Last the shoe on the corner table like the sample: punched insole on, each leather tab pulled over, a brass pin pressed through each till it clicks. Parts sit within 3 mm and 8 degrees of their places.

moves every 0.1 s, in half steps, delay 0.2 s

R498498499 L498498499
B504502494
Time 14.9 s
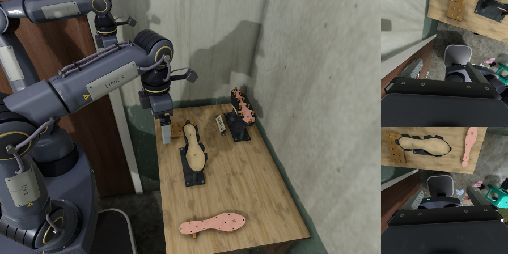C545 R480622377500600500535500406110e421572326 L430625459500600500534500406110e353575445

B513506479
B523510461
B531512449
B532513448
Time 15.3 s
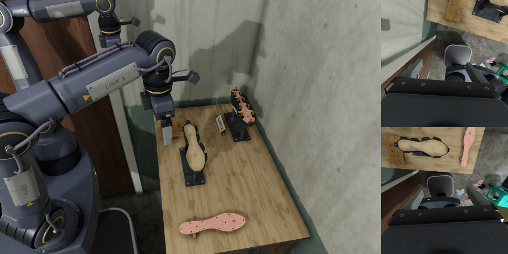C545 R482622375500600500531500405110e422572327 L436624459500600500531500405110e357575447

R499500497 B527511456
B518507471
hold
hold
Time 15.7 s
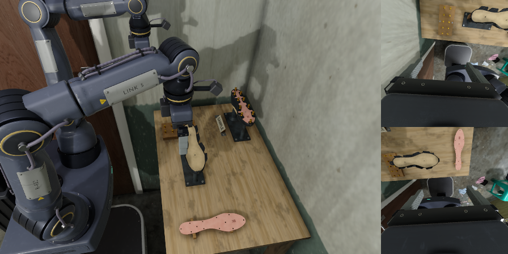C545 R494623368500600500517500401110e426572328 L460625458500600500517500401110e380575457

hold
hold
hold
hold
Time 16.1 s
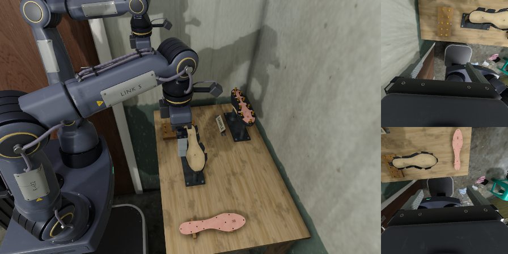C545 R493622367500600500516500401110e426572328 L460625457500600500516500401110e382575457

hold
hold
hold
hold
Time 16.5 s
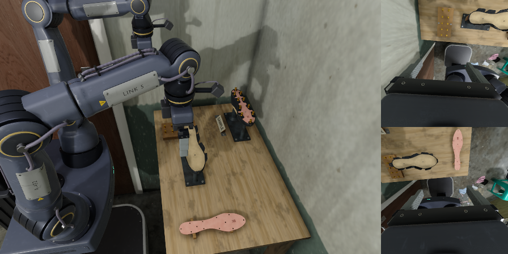C545 R494622367500600500516500401110e427572328 L460625457500600500516500401110e383575457

R501506496500500500460 L510506490500512500460
R503516492500500500460 L520514477500524500460
R508528488500500500460 L529518469500530500460
R511536488 L531520468500534500500
R513544485500500500463 L533520466500536500500
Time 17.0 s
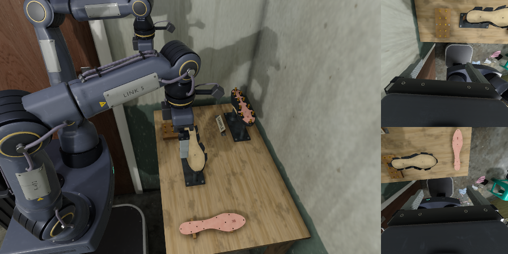C545 R494624367500600500516500401110e427572328 L463626455500600500507500400110e385575458

R517554482 L533520466500538500460
R519560479501498498500 L534520468501536498460
R519560479 L534522468499536497460
R516558480 L533520466498536499460
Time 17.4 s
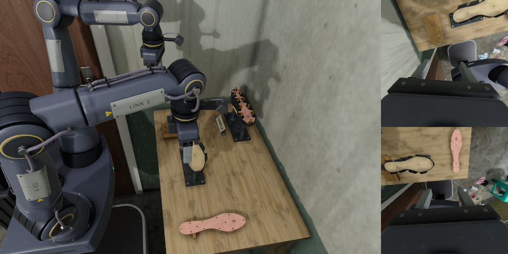C545 R497634364499600500516500401060e428573328 L470631448499600500481500402070e393575458

R518560481 L533520466500536500460
R519560479 L533520469500536500468
R519560479 L533520469500536500500
R519562479 L533522466500536500500
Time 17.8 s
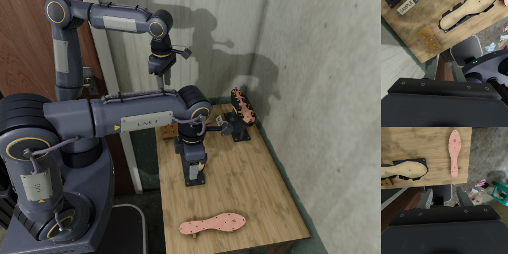C545 R501646360500600500517500401060e432573328 L476635441500600500458500409037e401575457

R518562481500498500500 L533522466501536498500
R518560481 L534520468499536497500
R518558481 L533520466498536499500
R518560481 L531522468500536500500
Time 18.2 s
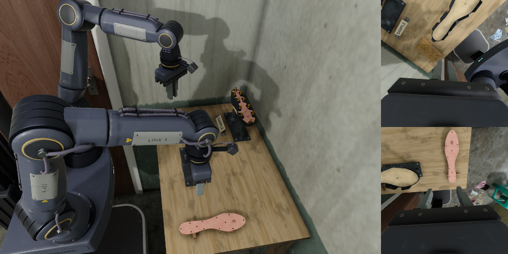C545 R506661355500600500518500402060e437575329 L485641433500600500432500427012e410577456

R518562481 L533522469500536500500
R517562482 L530522470500534500500
R513562485 L528524473500534500500
R511564488 L524528475500536500500
